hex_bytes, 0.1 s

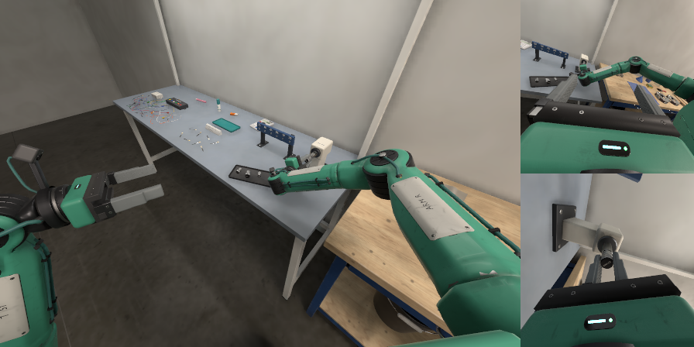R 212 520 693, 67 1 74, -34 -88 32, 21. L -214 262 282, 84 7 54, 54 -26 -80, 110. Camera 646, 0 66 75, 100 0 0

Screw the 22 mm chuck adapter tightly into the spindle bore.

8008008007F67FF89BE6E800800800800800800000
